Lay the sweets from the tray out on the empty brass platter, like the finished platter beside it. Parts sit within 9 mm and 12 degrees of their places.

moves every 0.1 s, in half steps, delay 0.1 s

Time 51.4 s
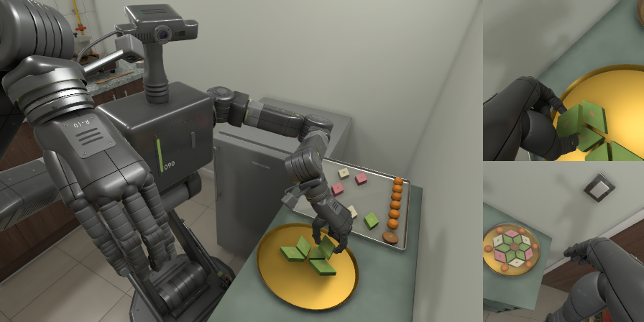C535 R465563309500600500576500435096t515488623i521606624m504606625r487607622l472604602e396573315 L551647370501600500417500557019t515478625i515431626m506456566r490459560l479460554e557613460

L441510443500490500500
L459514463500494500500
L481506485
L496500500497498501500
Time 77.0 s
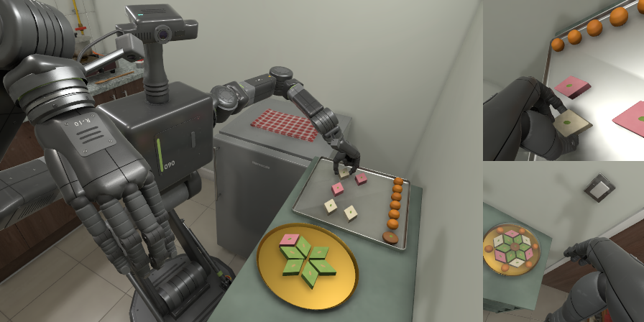C535 R465563309500600500576500435096t515488623i521606624m504606625r487607622l472604602e396573315 L592657464500600500400500502020t515478625i515429626m506457574r490460566l479461559e535599537

L498490499t501494499i501507499l501500497
L498472499t500494499m500500497r500500497
L498456496501504498500m500500497r500500497l501499498
L495450493500512500500m500500497
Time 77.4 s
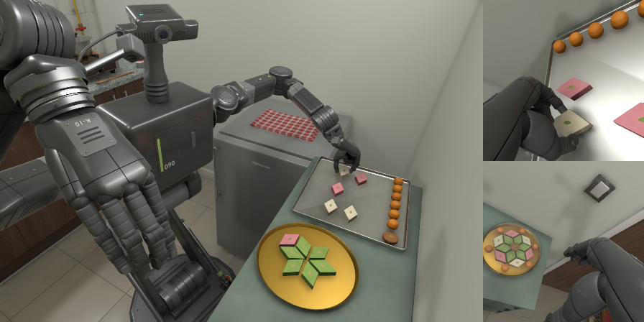C535 R465563309500600500576500435096t515488623i521606624m504606625r487607622l472604602e396573315 L592654464500600500400500503019t515477624i515430625m506456570r490460562l479461556e534598537

L489458480500522500500m500500497r499499498l500499498
L479472465500530500500
L468488447500536500500
L464494435500540500500
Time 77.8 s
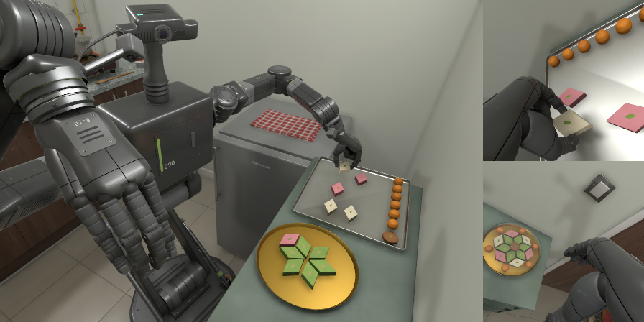C535 R465563309500600500576500435096t515488623i521606624m504606625r487607622l472604602e396573315 L589647459500600501402500519019t515477624i515430626m507456567r490459560l479460554e534598537

L459498430500540500500t501494499i500506499r500499499
L459498430500538500500
L459498430500538500500
L459498430497538501500e525514473
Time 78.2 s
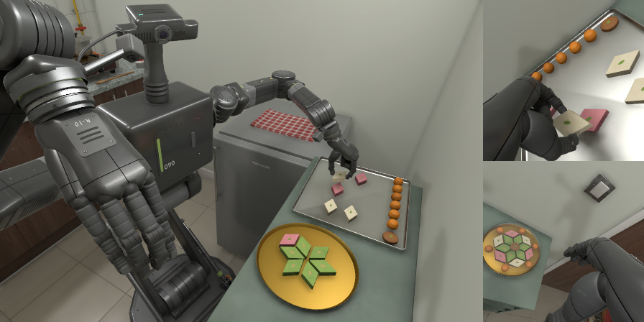C535 R465563309500600500576500435096t515488623i521606624m504606625r487607622l472604602e396573315 L581647445501600501411500545019t515477624i515430625m507456567r490458559l479460554e538601533

L458500432499538502500
L459498430500538500500
L458500432500538500500
L459498430498540499500
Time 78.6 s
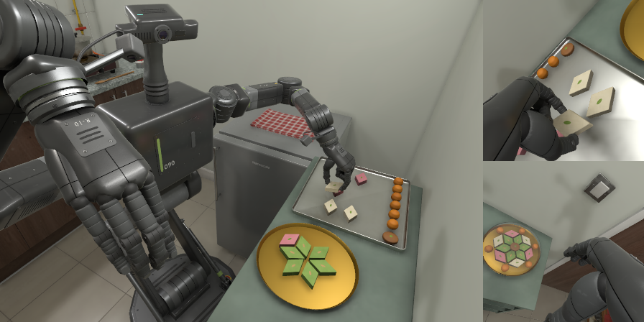C535 R465563309500600500576500435096t515488623i521606624m504606625r487607622l472604602e396573315 L573647431501600501426500567019t515477624i515430625m507456567r490458559l479460554e543605527

L458498432500538500500
L458498432499538502500
L458498432499538502500
L459498430500538500500
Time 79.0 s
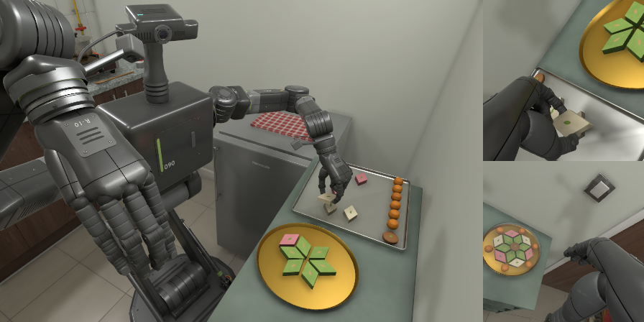C535 R465563309500600500576500435096t515488623i521606624m504606625r487607622l472604602e396573315 L564647417500600500447500585019t515477624i515430625m507456567r490458559l479460554e549609517

L460498433500538500500e525514441
L458498432500538500500e523510440
L460498433497538501500
L458498432497538501500
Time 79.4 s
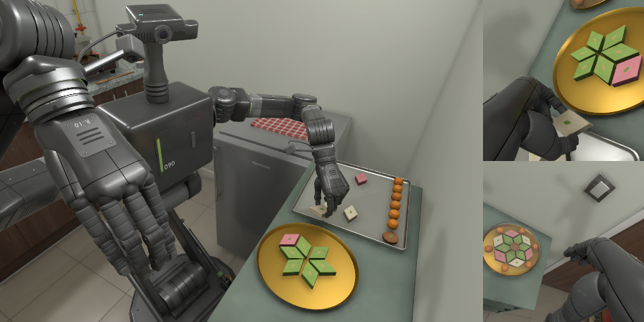C535 R465563309500600500576500435096t515488623i521606624m504606625r487607622l472604602e396573315 L556647403500600501472500596019t515477624i515430625m507456567r490458559l479460554e554613505

L462504439500534500500
L467512449500530500500
L478514466500520500500
L490508485
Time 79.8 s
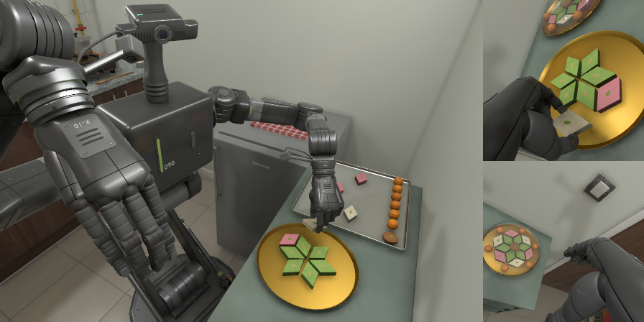C535 R465563309500600500576500435096t515488623i521606624m504606625r487607622l472604602e396573315 L549649391500600500495500600019t515477624i515430625m507456567r490458559l479460554e557616492

L497500498498502499500
hold
hold
hold
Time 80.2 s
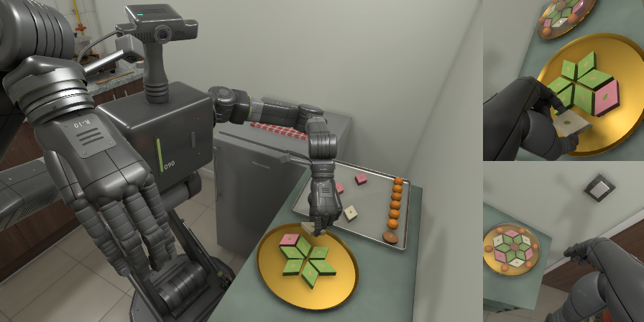C535 R465563309500600500576500435096t515488623i521606624m504606625r487607622l472604602e396573315 L548650390501600500497500600019t515477624i515430625m507456567r490458559l479460554e557617490

hold
L500496504
hold
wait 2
L504518500500504500500
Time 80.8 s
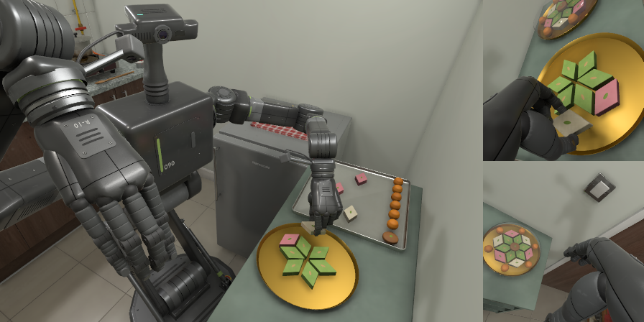C535 R465563309500600500576500435096t515488623i521606624m504606625r487607622l472604602e396573315 L548649390501600500497500600019t515477624i515430625m507456567r490458559l479460554e557617490

L510536499502506501500
L510540499501506503500
L504530500t500495499i501505499
L499516502t500498500i500502500
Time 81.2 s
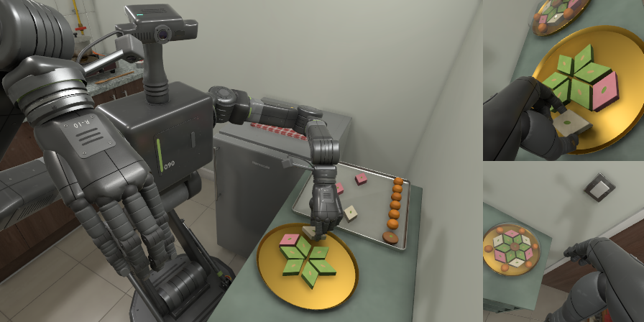C535 R465563309500600500576500435096t515488623i521606624m504606625r487607622l472604602e396573315 L550655390500600501500499600019t515477624i515430625m507456567r490458559l479460554e557619490

L499506502t500501500i500499500
L499500502t500501500i500498500
L499500502498500499500t500502500i500498500
L500496504487500499500t500503500i500497500
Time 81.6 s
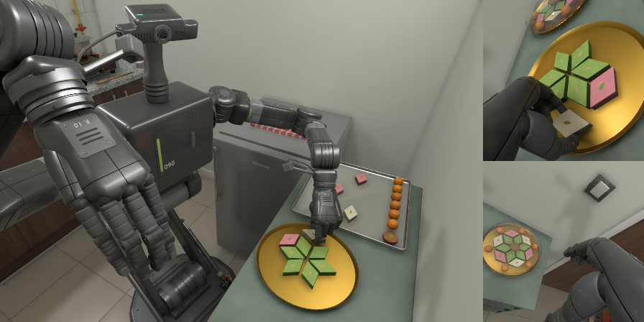C535 R465563309500600500576500435096t515488623i521606624m504606625r487607622l472604602e396573315 L550657390499600500501500600021t515479625i515428626m507456567r490458559l479460554e556620491

L499492509472500500500t500504500i500496500m500500501r500500501l500500501
L496490511463500500500m500500504r500501503l500501502
L494490510463500500500m500500506r500502503l500502503
L493492496477500500500r500502503
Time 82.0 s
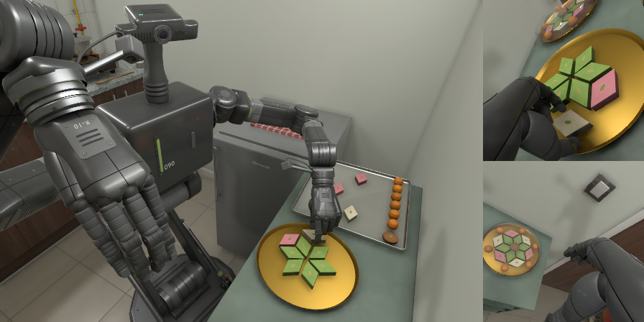C535 R465563309500600500576500435096t515488623i521606624m504606625r487607622l472604602e396573315 L550657390500599485501515599026t515482625i515424626m507457568r490459561l479460555e554622499

L498496480m500500503r500501503l500500502
L500498472m500500502l501500502
L501500478r500500502
L499500490
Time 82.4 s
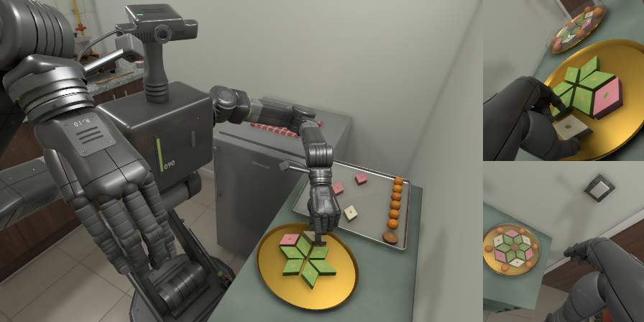C535 R465563309500600500576500435096t515488623i521606624m504606625r487607622l472604602e396573315 L549656387500597475501525597028t515483625i515424626m507457573r490460564l478461558e553623500

Lr500499501l500499501
L499498502
hold
hold
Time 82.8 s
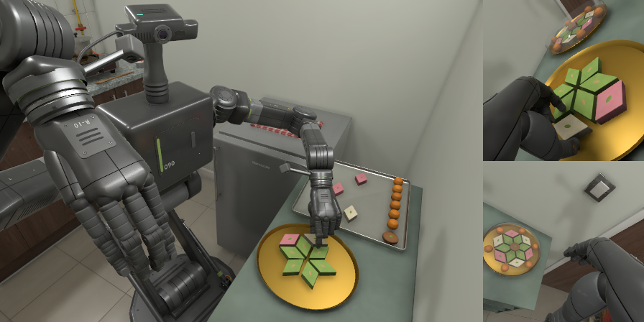C535 R465563309500600500576500435096t515488623i521606624m504606625r487607622l472604602e396573315 L549656385500597475501525597028t515483625i515424626m507457574r490460566l479461559e553624498

L500480504
L500462507
L504454514500494500500
L509460521504488500500
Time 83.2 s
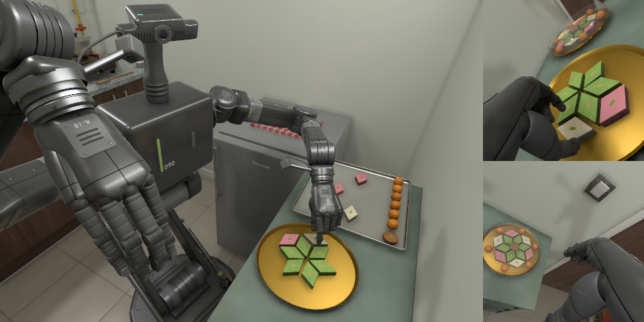C535 R465563309500600500576500435096t515488623i521606624m504606625r487607622l472604602e396573315 L550651386500597475500525597028t515483625i515424626m507457574r490459566l479461559e554623498

L520474542507482500500e499470530
L534488561511478502500
L545498582512476503500
L552498595512474503500
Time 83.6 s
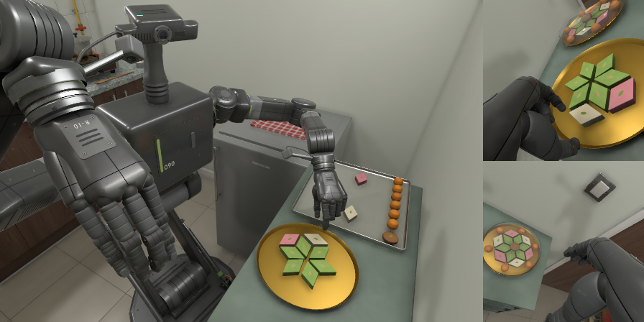C535 R465563309500600500576500435096t515488623i521606624m504606625r487607622l472604602e396574315 L555647395502598480487520597028t515483625i515424626m507457574r490459566l479461559e553617504

L553498600511474502500
L554498598512474503500
L554500598512476503500
L555500597511476504500
